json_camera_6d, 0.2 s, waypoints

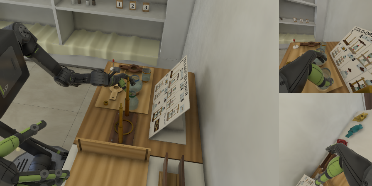R -180 115 440, 71 -18 69, 51 80 -32, 96, tips 15 -12 123, 21 106 124, 4 106 125, -13 107 122, -28 104 102. L -43 -27 1169, 66 60 45, -13 68 -73, 64, tips 15 -7 125, 23 -87 125, 6 -86 125, -10 -40 66, -21 -39 60. Base. Camera 1699, 7 -73 -68
{"right": {"position": [-0.180, 0.115, 0.440], "rotation": [0.489, -0.577, -0.654, 0.513, 0.797, -0.319], "gripper": 0.096, "thumb": [0.015, -0.012, 0.123], "index": [0.021, 0.106, 0.124], "middle": [0.004, 0.106, 0.125], "ring": [-0.013, 0.107, 0.122], "little": [-0.028, 0.104, 0.102]}, "left": {"position": [-0.043, -0.027, 1.169], "rotation": [0.739, -0.423, -0.524, -0.128, 0.676, -0.726], "gripper": 0.064, "thumb": [0.015, -0.007, 0.125], "index": [0.023, -0.087, 0.125], "middle": [0.006, -0.086, 0.125], "ring": [-0.010, -0.040, 0.066], "little": [-0.021, -0.039, 0.060]}, "base": [0.000, 0.000, 0.000]}

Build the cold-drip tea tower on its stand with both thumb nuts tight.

{"right": {"position": [-0.180, 0.115, 0.440], "rotation": [0.488, -0.578, -0.654, 0.514, 0.796, -0.320], "gripper": 0.096, "thumb": [0.015, -0.012, 0.123], "index": [0.021, 0.106, 0.124], "middle": [0.004, 0.106, 0.125], "ring": [-0.013, 0.107, 0.122], "little": [-0.028, 0.104, 0.102]}, "left": {"position": [-0.043, -0.025, 1.171], "rotation": [0.738, -0.420, -0.528, -0.136, 0.674, -0.726], "gripper": 0.064, "thumb": [0.015, -0.007, 0.125], "index": [0.023, -0.086, 0.125], "middle": [0.006, -0.086, 0.125], "ring": [-0.010, -0.040, 0.066], "little": [-0.021, -0.039, 0.060]}, "base": [0.000, 0.000, 0.000]}
